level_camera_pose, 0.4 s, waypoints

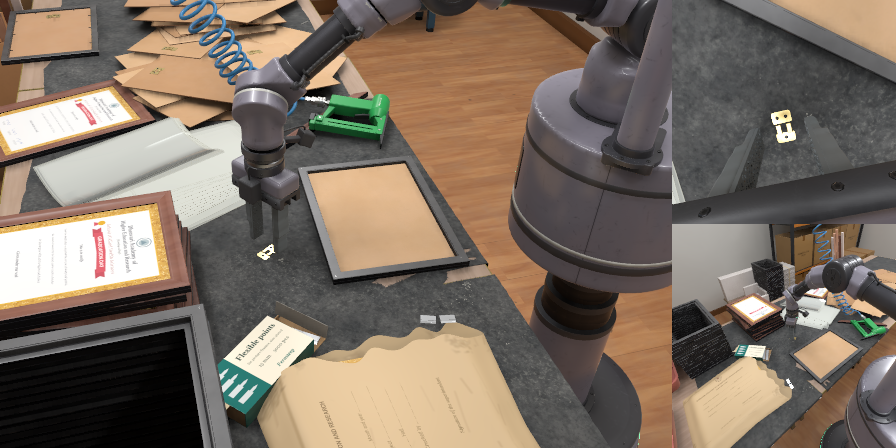R -104 769 943, 0 100 0, 76 0 -65, 46. Camera 802, 1 62 79, 100 -2 0
R474692486500600500576500435046

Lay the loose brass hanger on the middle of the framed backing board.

R474698486
